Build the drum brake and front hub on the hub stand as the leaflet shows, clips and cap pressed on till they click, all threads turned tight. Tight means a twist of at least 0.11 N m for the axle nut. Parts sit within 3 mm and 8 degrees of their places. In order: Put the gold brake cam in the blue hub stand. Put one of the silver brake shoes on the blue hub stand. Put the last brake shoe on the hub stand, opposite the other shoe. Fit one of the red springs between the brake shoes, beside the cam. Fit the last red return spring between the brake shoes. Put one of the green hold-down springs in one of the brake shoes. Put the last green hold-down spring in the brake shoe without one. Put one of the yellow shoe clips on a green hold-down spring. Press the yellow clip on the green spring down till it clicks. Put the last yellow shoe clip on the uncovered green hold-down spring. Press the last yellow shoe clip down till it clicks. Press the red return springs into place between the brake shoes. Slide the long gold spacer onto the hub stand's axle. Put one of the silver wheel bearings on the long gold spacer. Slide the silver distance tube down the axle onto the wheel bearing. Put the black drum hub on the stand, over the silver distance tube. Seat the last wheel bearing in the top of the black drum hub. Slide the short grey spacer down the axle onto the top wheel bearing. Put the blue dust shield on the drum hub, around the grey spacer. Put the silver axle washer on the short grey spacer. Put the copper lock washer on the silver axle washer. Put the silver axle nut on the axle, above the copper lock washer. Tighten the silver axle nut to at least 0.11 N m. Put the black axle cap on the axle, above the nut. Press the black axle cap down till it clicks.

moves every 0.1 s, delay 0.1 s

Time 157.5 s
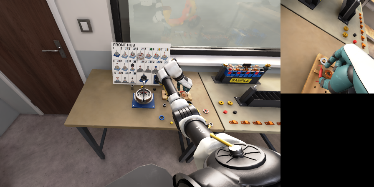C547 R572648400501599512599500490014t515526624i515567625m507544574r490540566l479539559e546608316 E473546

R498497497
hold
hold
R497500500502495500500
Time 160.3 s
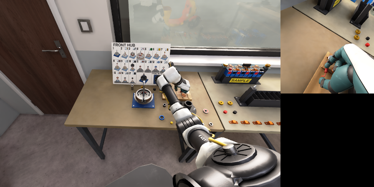C547 R568651403498597524600500507014t515526624i515568626m507544574r490540566l479539559e550614309 E473546

hold
hold
Ri500500499
hold
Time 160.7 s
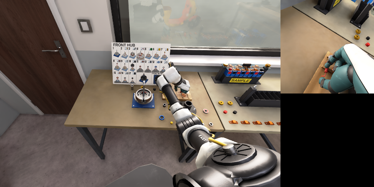C547 R568651403498597524600500507014t515526624i515568626m507544574r490540566l479539559e550614309 E473546

hold
hold
hold
hold
hold
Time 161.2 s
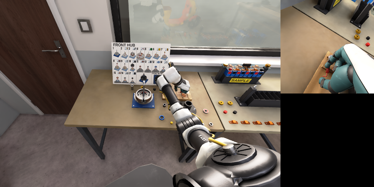C547 R568651402498597524600500507014t515526624i515568625m507544574r490540566l479539559e550614309 E473546

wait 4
R499498500
hold
R499498501
hold
R499497500
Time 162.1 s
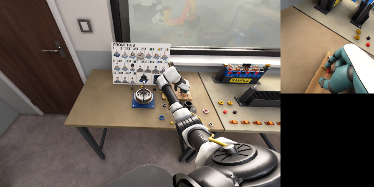C547 R568651403498597524600500507014t515526624i515568625m507544574r490540566l479539559e549614309 E473546

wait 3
R500498500
hold
R499498501
R499498501
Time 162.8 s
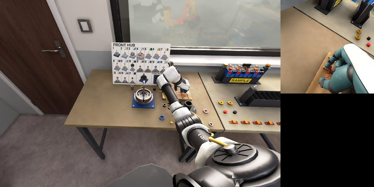C547 R568651404498597524600500507014t515526624i515568625m507544574r490540566l479539559e549614310 E473546

hold
hold
hold
R499495498
R500492498501500500500
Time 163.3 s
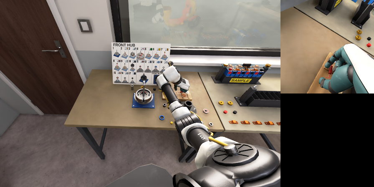C547 R568651404498597524600500507014t515526624i515568625m507544574r490540566l479539559e548613310 E473546

R504492495503498500500t501507499i501494499m500499499l500500499
R508494490505497500500t500502500i500498500m500499500l501500500
R510495487506496500500t501509498i501492498m500500499r500500499l501500499
R509495487507496501500t500498501i500502501m499500501r500500501l500500501
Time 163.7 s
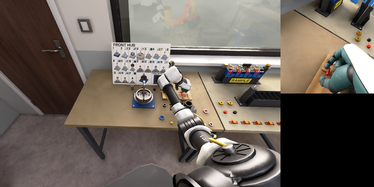C547 R569649403497596528600500509009t515530624i516564625m507543574r490540566l479539559e553615307 E473546

R509495488507496501500t501507499i501494499m500500499r500500499l500500499
R508496489506496501500t499496501i499503501m500500501r500500501l500500501
R505497493
R501498497501499500500i499504501
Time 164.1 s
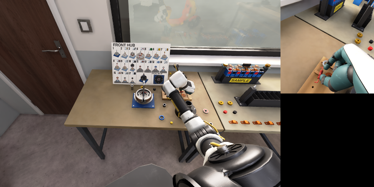C547 R573647399495593536599500515004t516534624i516561624m506543574r490540565l479539559e564618298 E473546

hold
Rt500499500
hold
hold
